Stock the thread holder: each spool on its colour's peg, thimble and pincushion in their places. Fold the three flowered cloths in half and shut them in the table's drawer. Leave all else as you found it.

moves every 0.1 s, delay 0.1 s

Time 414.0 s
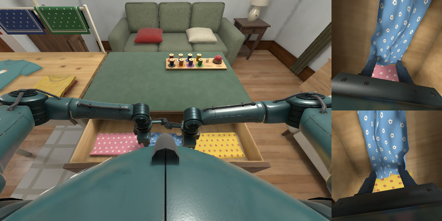C552 R520641305500600498498502600060e593563299 L476640311500600498502498400052e405562298 E500552

R499500500 L501500501501500500500
R500500500501500500500 L500500501
L500500500
hold
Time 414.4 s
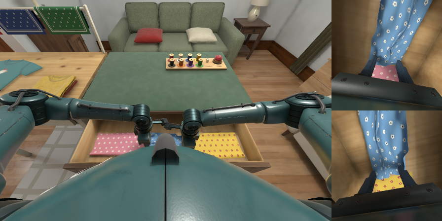C552 R520641305500600499498501600060e592564299 L476639311500600499502499400052e406562298 E500552

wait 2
R500499500500500500489 L500499499500500500494
R500498499500500500477 L500498499500500500486
R500498498 L499497499
R500497497500500500474 L499497497500500500486
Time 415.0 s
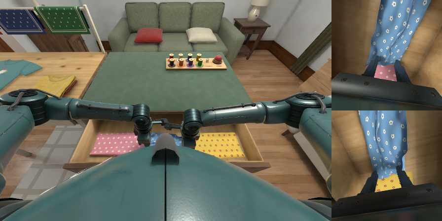C552 R520640305500600499498501600046e592563299 L476639310500600499502499400039e405562298 E500552

R500497495 L500497495
R499498494 L500497495
R500501494 L500499495
R500502495 L500501495
